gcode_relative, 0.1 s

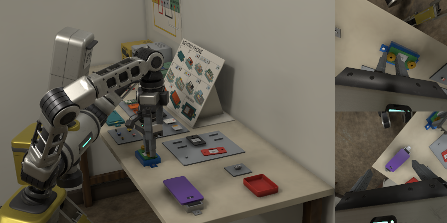R 386 -117 235, 0 0 -100, 0 100 0, 110. L 296 118 41, 0 0 -100, -73 68 0, 23. Base. Camera 812 -1578 873, -24 90 -36, 97 24 -5

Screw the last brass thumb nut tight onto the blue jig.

T2 G91 G1 X0.0 Y0.0 Z0.0 A0.0 B0.0 C-11.9 S0.2
